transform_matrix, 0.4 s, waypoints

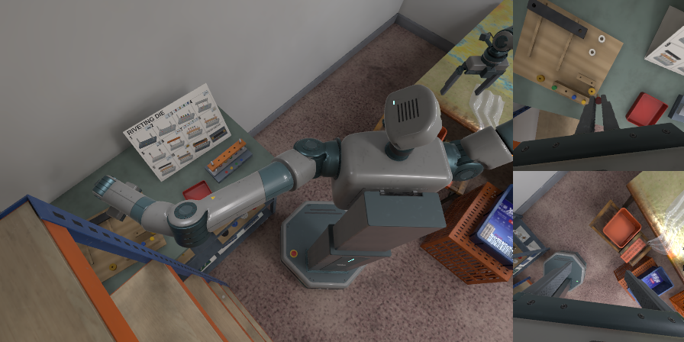R 451 -413 314, 0 0 -100, 0 -100 0, 128. L -57 880 175, -2 1 -100, 94 -35 -2, 14. Base. Camera -356 376 1253, 42 4 -91, 3 -100 -3
right matrix: 1.000 -0.001 -0.001 0.451 -0.001 -1.000 -0.002 -0.413 -0.001 0.002 -1.000 0.314; gripper: 0.128
left matrix: 0.353 0.935 -0.017 -0.057 0.936 -0.353 0.007 0.880 0.000 -0.018 -1.000 0.175; gripper: 0.014
base: 0.000 0.000 0.000

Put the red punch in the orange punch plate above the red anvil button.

right matrix: 1.000 -0.001 -0.002 0.452 -0.001 -1.000 0.001 -0.414 -0.002 -0.001 -1.000 0.314
left matrix: -0.144 0.990 -0.004 0.086 0.990 0.144 0.000 0.780 0.000 -0.004 -1.000 0.196; gripper: 0.000
